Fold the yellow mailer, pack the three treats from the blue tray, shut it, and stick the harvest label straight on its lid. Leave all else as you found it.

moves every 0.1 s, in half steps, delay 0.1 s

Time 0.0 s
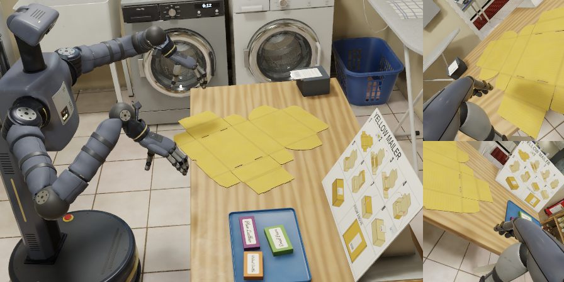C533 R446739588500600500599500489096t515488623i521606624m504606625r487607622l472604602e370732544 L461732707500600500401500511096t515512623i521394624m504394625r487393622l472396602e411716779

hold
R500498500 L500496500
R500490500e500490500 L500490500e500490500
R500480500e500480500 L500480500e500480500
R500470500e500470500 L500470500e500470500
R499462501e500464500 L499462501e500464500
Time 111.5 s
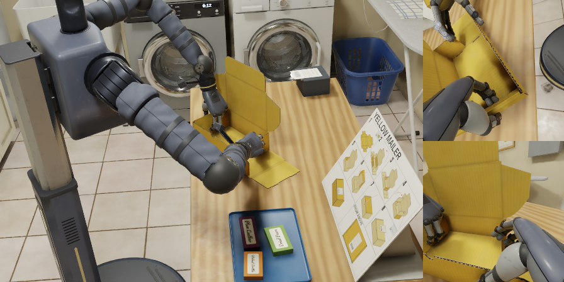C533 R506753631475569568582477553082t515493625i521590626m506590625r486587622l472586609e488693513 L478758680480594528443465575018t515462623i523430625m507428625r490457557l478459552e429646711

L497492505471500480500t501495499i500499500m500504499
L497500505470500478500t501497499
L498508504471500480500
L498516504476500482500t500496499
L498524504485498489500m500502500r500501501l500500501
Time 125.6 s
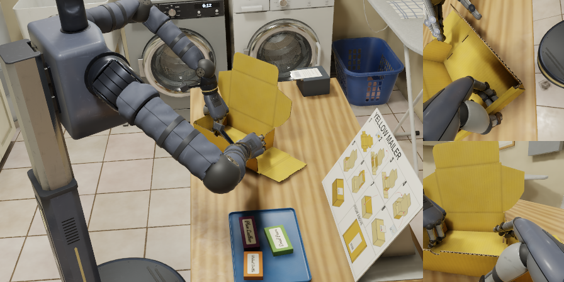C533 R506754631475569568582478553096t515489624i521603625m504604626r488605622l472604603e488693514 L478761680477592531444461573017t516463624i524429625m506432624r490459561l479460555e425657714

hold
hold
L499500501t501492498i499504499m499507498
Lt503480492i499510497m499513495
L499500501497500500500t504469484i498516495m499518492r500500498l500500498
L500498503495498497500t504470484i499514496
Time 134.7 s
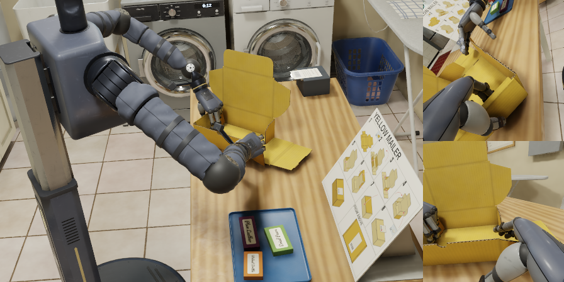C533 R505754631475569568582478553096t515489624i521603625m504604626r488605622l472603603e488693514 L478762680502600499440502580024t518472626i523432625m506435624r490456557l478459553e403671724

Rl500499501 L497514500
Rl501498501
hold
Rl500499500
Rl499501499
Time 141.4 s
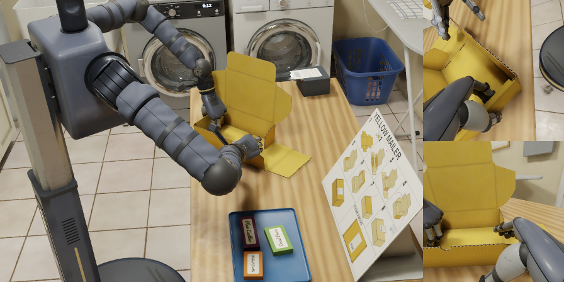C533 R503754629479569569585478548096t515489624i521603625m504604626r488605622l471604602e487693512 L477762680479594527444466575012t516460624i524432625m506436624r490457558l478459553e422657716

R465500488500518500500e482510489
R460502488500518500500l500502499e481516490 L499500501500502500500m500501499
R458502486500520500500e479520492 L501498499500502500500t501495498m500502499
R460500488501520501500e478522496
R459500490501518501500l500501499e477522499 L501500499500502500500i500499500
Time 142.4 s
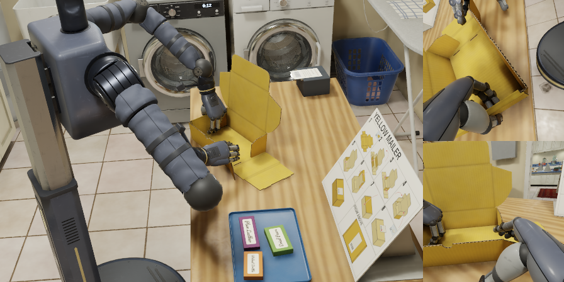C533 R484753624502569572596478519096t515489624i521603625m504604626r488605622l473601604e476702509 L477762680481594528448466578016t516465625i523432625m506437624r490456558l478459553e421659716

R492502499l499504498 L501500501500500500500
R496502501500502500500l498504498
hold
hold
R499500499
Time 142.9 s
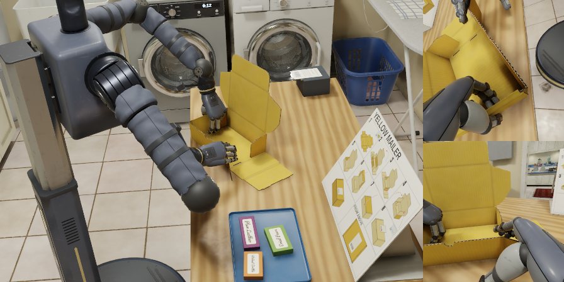C533 R483754624504569572596478516096t515489624i521603625m504604626r488605622l471606602e475705510 L477762680481594529449466579016t515464625i523432625m506436624r490456558l478459553e421659716

R501498501t500494497i500509496m500507497r500507497l500504497
R511490506t500486493i500515492m500512493r500512494l499514488
R522484513501498499500t500480489i500523486m500520487r500520487l498519482
R528482513500492500500t499480486i500521485m500520486l497521476
R530482513500484500500t499488490i500514488l498513483 Lm500501500
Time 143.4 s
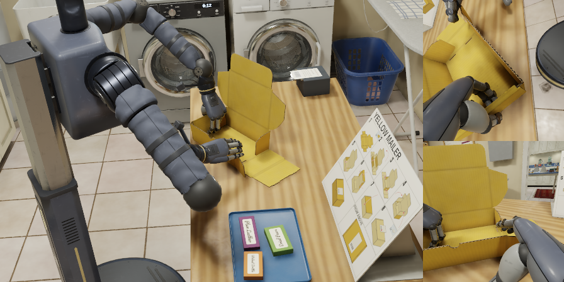C533 R486751625503569572596478517096t515473615i521620617m504621616r487621613l470621589e476704511 L477762680481594529448466578013t516461624i523432625m506435624r490457559l478459553e421659716

R537478515501478501500t500495494i500506493r500507494l499503496e538458498 Lt499495499i500502500m500502500
R544474517500474503500t500498497l501497504e544452498
R550470517499472501500l501496506e543450500
R546470516499472501500l501498503
R535478512500476500500
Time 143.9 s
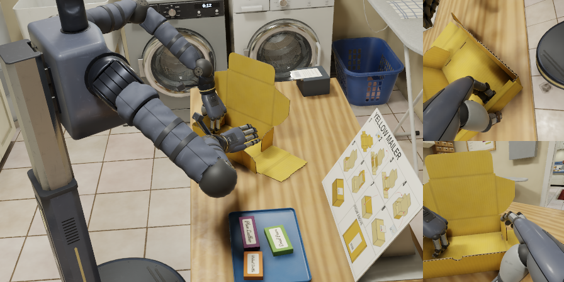C533 R496745630486569571590479538096t515464606i521630607m504631609r487631605l469626582e486694510 L477762680481594528448466578012t516460624i524432625m506436625r490457559l478459553e421659716

R521486508500482500500 Lt498495498
hold
R503498500500498500500
hold
hold
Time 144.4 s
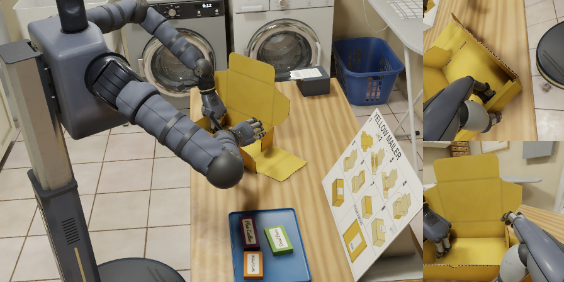C533 R500742631478569569585479548096t515464606i521630607m504631609r487631605l469625583e490688511 L477762680481594528448466578012t516460624i524432625m506436625r490457559l478459553e421659716

R508500503500494500500 L500498497500496500500t499497500i500501500
R518502508500488500500 L500498497499492499500t500499500i500501500m500501500
R523502511500486500500 L503496495497486497500t500501500i500499500m500499500
R523500511501486501500 L503496495497482497500t500502499i500497500m500497500
R523500511500486500500 L505494493499480499500t500502499i500496500m500496500
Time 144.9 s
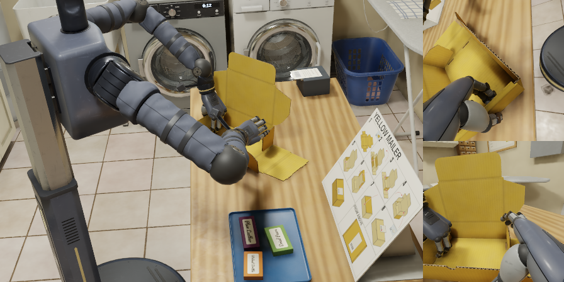C533 R504743633472569567581479555096t515464606i521630607m504631609r487631605l469625583e492686513 L477761679480595526442467574015t516463625i524432625m506435625r490457559l478459553e421658716

R522500510500486500500 L505494493499480499500t500505499i500495500m500495500r500500501l500500501
R523498511500486500500 L503496495499484499500t499510500m500495500r500502503l500500503
R522500510500488500500 L502498496499490499500t499511500i500499500m500496500r500502504e497504503
R514500507500492500500 Lt499509500i500503500m501497500r500500503l500500503
L497500500500498500500t499503500i500503500r500501505l501501504
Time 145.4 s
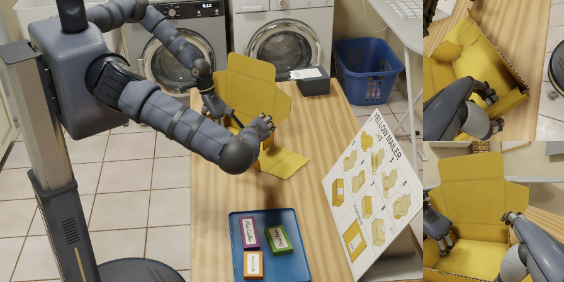C533 R509743636465569563574479564096t515464606i521630607m504631609r487631605l469625583e497683518 L478760678478595522432469566032t515474624i524426625m506427625r490459561l478460555e421657717

Lt500495499i500501500m500501500
Lt501490499i500501500m500504500r500501501l501501501
L500500500i500502499r500500498
Lt500493499i499504499m500503499l500500498
Lt500493499i499506499m500505499r500499498
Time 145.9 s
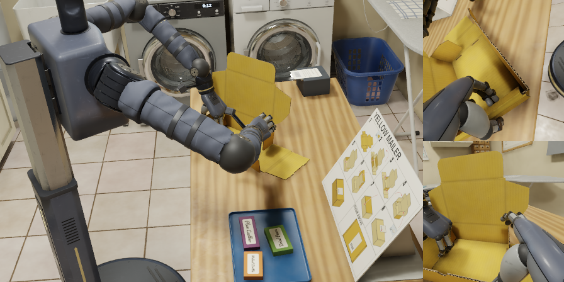C533 R510743636464569563573479565096t515464606i521630607m504631609r487631605l469625583e497682518 L478760678478595521431469565028t516471624i524429625m507429625r490460564l479461558e421657717

Lt500493498r500499498l500499498
Lt500491498i500506499m500505499r500499498
Lt500490498i500505499m499505499r500499497l501499498
Lt500490497l501499498
Lt500493498i500503500r500500497l500499498
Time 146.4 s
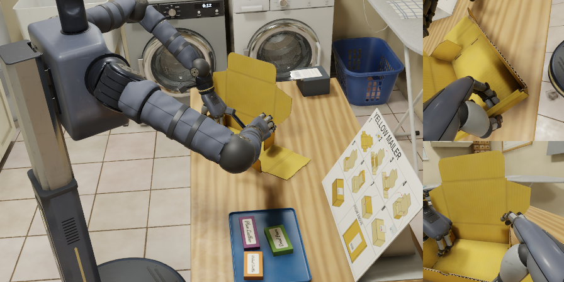C533 R510743636464569563573479565096t515464606i521630607m504631609r487631605l469625583e497682518 L478760678478595521431469565019t515466623i523433624m506433624r490459561l479460555e421657717

Lt500496499i500501500m500502500r500499497l500500498
R504508502501498499500 Lt500499500i500499500m501500500l500500498
R518528505506492495500 Lt500501500i500499500m501499500
R522540507506490492500 Li500499500m500498500r500501501l500500501
R511538504505494493500 Lt500501500r500501502l501501502
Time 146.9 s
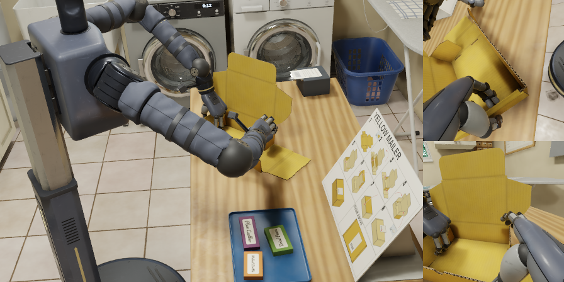C533 R512747636463569563570476567096t515464606i521630607m504631609r487631605l469625583e496686519 L478760678478595521431469566021t515468623i523432625m507432625r490458558l478459553e421657717

R503526500504500496500 Lt499501501i500499501r500501503l501501503
R499518499 Lr500501503
R500510500500500500500 Lt500500501r500501503l500501502
R500508500499500501500 Lt501500500l500500502
R500510500497500503500 Lr500500502l500500502
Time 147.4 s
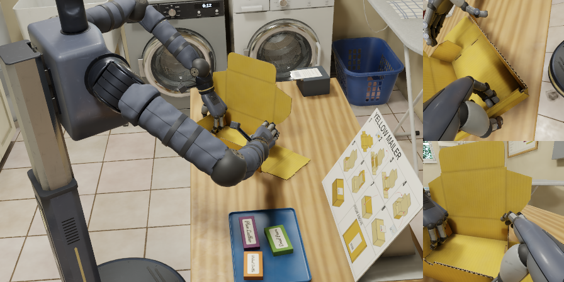C533 R513752637464568564568473568096t515464606i521630607m504631609r487631605l469625583e492694521 L478760678478595521431469566024t514469625i523430626m506431625r490460562l479461556e421657717

R499510501496500504500
R499506501
R500504500499500501500 Lr500500501
Lm500499501
Rm500499500
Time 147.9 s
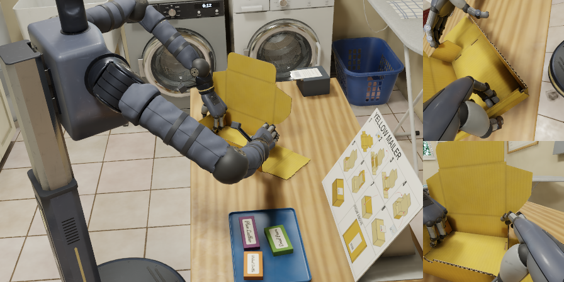C533 R513754637462569562569476568096t515463606i521630607m504631608r487631605l469625583e493693522 L478760678478595521431469566024t515470624i523430626m506431625r490459564l479460558e421657717

hold
Ri500493507m499491507r500492507l502494508 Ll500501501
R503502500499500501500i500488510m499487510r500488510l503490511
R504502499497500503500i500488510m499487510r500487510l502490510
R507500499i500486509m499487509r500487509l501490509
R507500499i500487508m498487508r500486508l500489509
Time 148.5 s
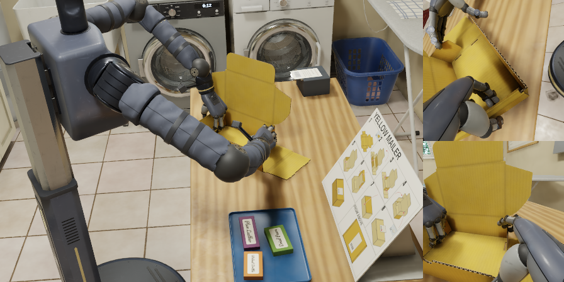C533 R513753637462569562569477569096t515463606i521618617m506620617r487620614l472615594e494692522 L478760678478595521431469565025t515469624i523430626m506430626r490460565l478461559e421657717

R504502499i500493504m498488507r501493504l500494504
R504504499i500495502m498493503r501493503l500495503
R507502499t500504503i500495502m498498500r501492502l500496503
R507502499t499505504i500498501m497499499
R507502499t499507505i500498501m497498500r501493502l500496503
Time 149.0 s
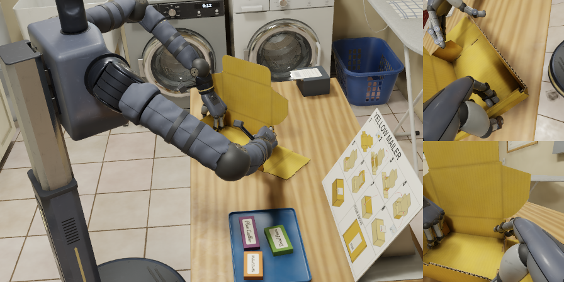C533 R515753636462569562569477569096t516464607i521603625m507609624r486609620l472605602e495691523 L478760678478595521431469565025t515469624i523430626m506430626r490460565l478461559e421657717

R506502500
R506502500500500503500
R504502502r501495501
hold
hold
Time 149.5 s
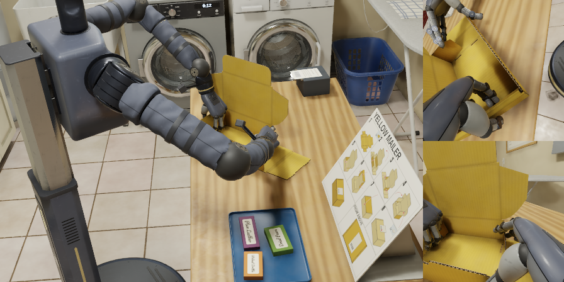C533 R516753636462569562569477568096t515469610i520602626m506607624r486607621l472601604e495691523 L478760678478595521431469566025t515469624i523430626m506430626r490460565l478461559e421657717

hold
R500504500 L500504500503494503500t500499499m500501499e503506497
L501508492504492507500t500496499i500502499m500503499r500500499l501499498e489540502
L500508494504490507500t500495499r500500497e465582509
Rt500501501 L498508504505492506500l501500497e468570507
L498510507508496506500r500500497l500500498e492534497
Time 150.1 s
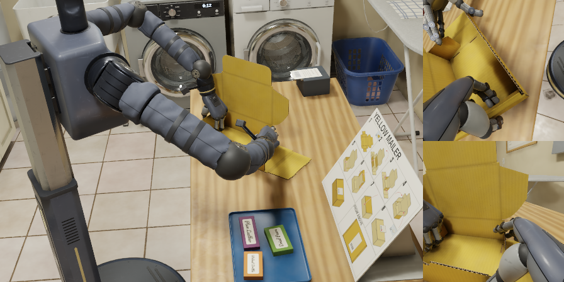C533 R516753636462569562569477568096t515470611i520602626m506607624r486607621l472601604e495691523 L478761677473594522429465561022t515469624i523432625m506432625r490459563l479460557e418666718

Li500501500r500500497l500500498
Lm500501500r500499498l500499498
hold
hold
L500502503t501489497i500504499m500505498
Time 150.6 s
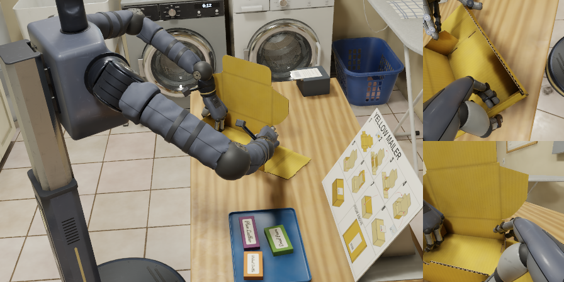C533 R516753636462569562569477568096t515470611i520602626m506607624r486607621l472601604e495691523 L477762678470592525429461559019t515467624i523433625m506433625r490458560l479460554e416670717

L498502504t501488496i499505499m500506498
L498502504499500499500t501487496i499506499m500506498
L498500504496500496500t501487496i499505499m500505499
Rt499502501i500499500m498499501r501494501 L498500504495498494500t501486496i500505499m500505499
Rl500499500 L497500503495498494500t502484495i500505499m500505499
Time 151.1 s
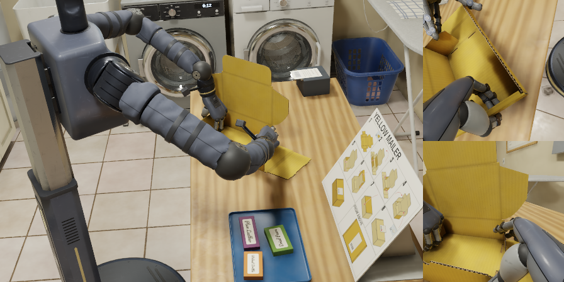C533 R516753636462569562569477568096t516470611i520602626m506607624r486607621l472601604e495691523 L477762678472593524429463560011t515463623i523437624m506437623r490457560l479460554e415670718

L497500503495498494500t502482493i500505498m500506498
Ri500499500 L497500503493498493500t502480492i499506498m499506498
Rt500501501 L500500503t502478492m499506498
Lt502477490
Rm497498500 Lt503475489i500504499
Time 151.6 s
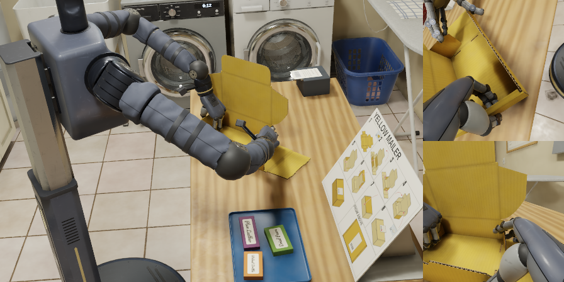C533 R516753637462569562569477569096t515471612i520600626m507608624r486605621l473597606e495691523 L477762678475595521428468561008t515463623i523441623m506441623r490456560l479460554e412670720

Li500505499m500505498r500501499l500499499
L501500501497498497500
Rm497498501 L501500486498502494500t501488496i499502499m500502499r500501500e480538499
L503498479501502492500t500501500i500499500m500499500r500501500l500501501e451590493
Rt500501501i500502500r502503501l499508496 L500496497509498489500t500502500i500498500m500498500e431610486
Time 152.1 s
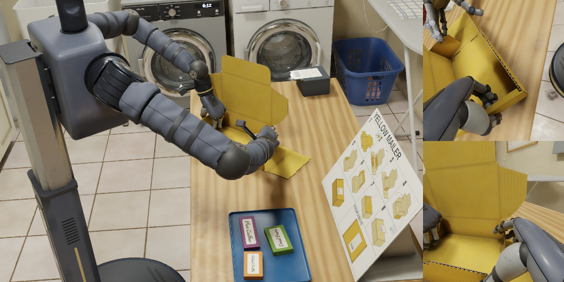C533 R516753637462569562569477569096t515472613i520599626m507607624r486604621l473597606e495691523 L477762678476595521428468561007t515463623i523442624m506441623r490456560l479459553e411673719

Rt500502502i500499501m497497501r502497501l499504498 L499494511512498484500t500503500i500497500m500497500e441580488
Rt500503501i501500500r502503500l499507496 L500492506513502478500t500503500i500497500m500496500e455544494
Rt500503502i500496501r501495500l500499501 L502488496511504477500t500508500i500493501m500493501r500501501l500500501e462530496
Rm497497500 L500488494509506476500t499509500i500490501m500493501r500501502l500500502e462528496
Rt499502500 L499490496510506478500t499508500i500490501m500495501e461528495
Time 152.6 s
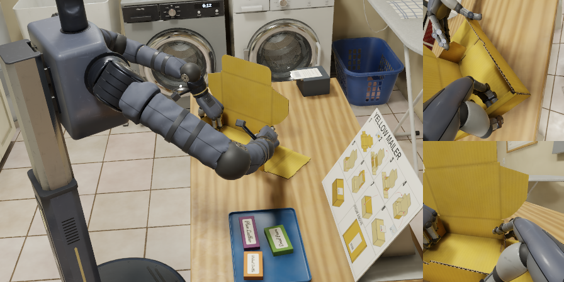C533 R516753637462569562569477569096t516474616i521597627m507607625r486605621l472603603e495691523 L477760677492595530424474560020t516470624i523435624m506435624r490457561l478460554e397692717

Rt499503501i500500499m497495501r502493501l500496502 L497492497508504482500t500503500i501492501r500500502l500500502e466526492
Rt499502501i500501499 L497496500505502490500i501497501
Rr502493501 Lt500499500i500503500m501500500r500501502l500500502
Rm497497500 L500502500500500500500i500506500
Li500506500
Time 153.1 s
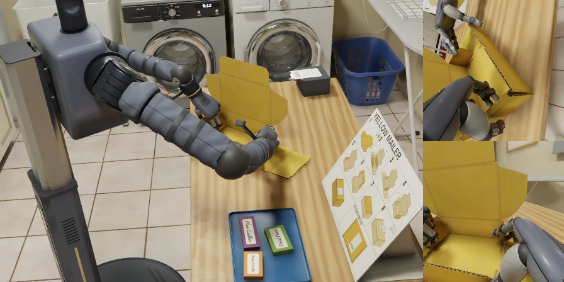C533 R516753637462569562569477569096t515477617i520591628m507604626r486602621l472598606e495691523 L478758677505593536423481561035t515476624i524425626m506429625r490458564l478460557e391697716

Li500505500r500501501l501500501
L500500500i500505499m500502500
Lr500501501
Lr500501501l500501501
Li499503499
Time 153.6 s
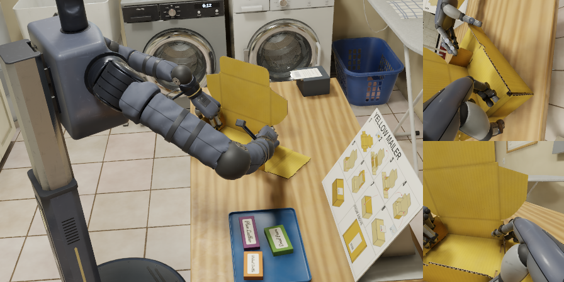C533 R516753637462569562569477569096t515477617i520591628m507603625r486601621l472598606e495691523 L478758676505593535423481561032t515476624i524430626m507430625r490459565l479460559e391697716

L500500500496500498500t500496500i499501500m500504500
L499496501485498492500e470510500
L496494504474498486500t500496500i500499500m500505500e449516500
L493494504471500483500t500496500m499500500e441516499
L493494507474500480500t500499500i500501500m499501500e443512499
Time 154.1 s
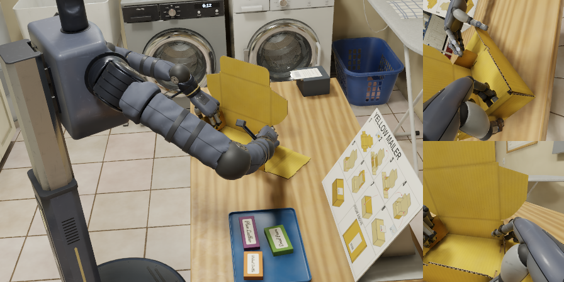C533 R516753637462569562569477569096t515478617i520591628m507603625r486601621l472598606e495691523 L478758676510596525422492562026t515473624i523431625m507434625r490460566l478461560e385698716

L494498508476500479500t501495499i500504500m500503499r500500498l501500499
L495502507480500483500t501492498i500506499m500506498r500500497l501500497
L497510505489500491500r500500497
L497518503t500493498i500504499m500507498r500500497l501500497
L499526501r500500497l501499497
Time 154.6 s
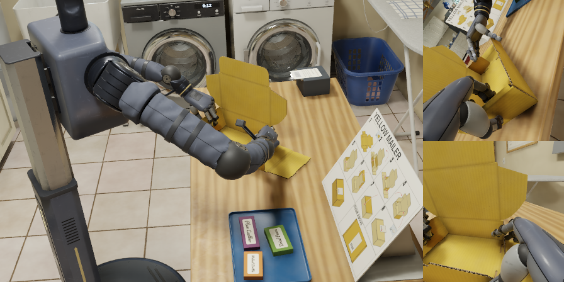C533 R516752637462569562569477569096t515477617i520591628m507603625r486601621l472598606e495691523 L477757677525597507423516562019t516469624i524434625m506435625r490460563l479461557e374699716

L499534501m500504499r500499497
L496540501r500499498l500500498
Rt500502500i501505498m498501500r501498501l500502499 L494544502r500499498l500500498
Rt500503501i501509498r501506500l499507496 L491542502r500500499
Rt500502500i500503498m498497500r501495500l500499501 Lr500501499
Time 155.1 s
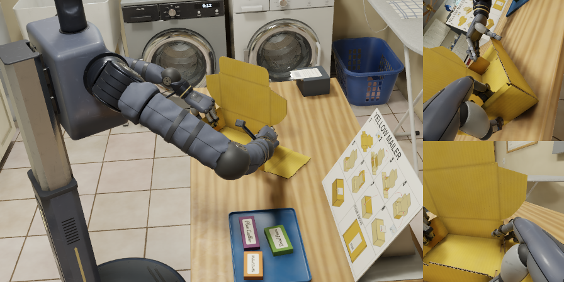C533 R516752636462569562569477569096t515478617i520591628m506603625r486601621l472598606e495691524 L478758677527596508423517562019t515471624i524437624m507438624r490456557l479460554e374700715

Rt500501500i500502498m498496500 Ll500499499
Ri500500499 Lt501490498
hold
Rt500500501 Ll500499499
Lt502480494i499506498m499507497r500502501l500499500
